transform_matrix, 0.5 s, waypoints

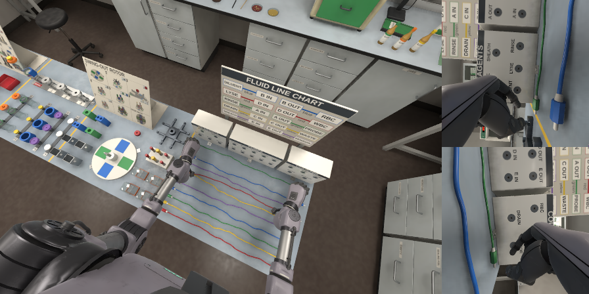R 480 -309 52, 51 -63 -58, 86 39 33, 10, tips 15 29 125, 22 64 126, 5 43 74, -11 40 66, -27 38 59. L 474 333 52, 51 63 -58, -86 41 -31, 9, tips 15 -30 124, 22 -64 125, 5 -44 74, -11 -40 66, -27 -38 59. Base. Camera 211 23 925, 33 15 -93, 42 -91 0
right matrix: -0.020 0.859 0.511 0.480 0.666 0.393 -0.635 -0.309 -0.746 0.327 -0.580 0.052; gripper: 0.010; thumb: 0.015 0.029 0.125; index: 0.022 0.064 0.126; middle: 0.005 0.043 0.074; ring: -0.011 0.040 0.066; little: -0.027 0.038 0.059
left matrix: -0.041 -0.858 0.512 0.474 -0.660 0.407 0.631 0.333 -0.750 -0.312 -0.583 0.052; gripper: 0.009; thumb: 0.015 -0.030 0.124; index: 0.022 -0.064 0.125; middle: 0.005 -0.044 0.074; ring: -0.011 -0.040 0.066; little: -0.027 -0.038 0.059
base: 0.000 0.000 0.000

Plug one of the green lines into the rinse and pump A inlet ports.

right matrix: 0.218 0.969 0.116 0.479 0.629 -0.048 -0.776 -0.298 -0.746 0.242 -0.620 0.053; gripper: 0.009; middle: 0.005 0.043 0.075; little: -0.027 0.038 0.060
left matrix: 0.219 -0.970 0.107 0.473 -0.630 -0.057 0.774 0.321 -0.745 -0.237 -0.624 0.054; gripper: 0.002; thumb: 0.015 -0.037 0.123; index: 0.021 -0.058 0.124; middle: 0.005 -0.043 0.072; ring: -0.011 -0.040 0.064; little: -0.027 -0.038 0.058
